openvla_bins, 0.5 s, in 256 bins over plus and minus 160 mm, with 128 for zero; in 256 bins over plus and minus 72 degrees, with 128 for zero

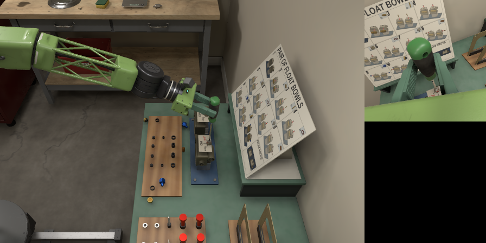R 109 -37 941, 91 38 18, -18 73 -66, 33. Base. Camera 1866, 1 -67 -75

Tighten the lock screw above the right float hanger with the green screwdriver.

126 129 127 128 154 154 0 128 128 128
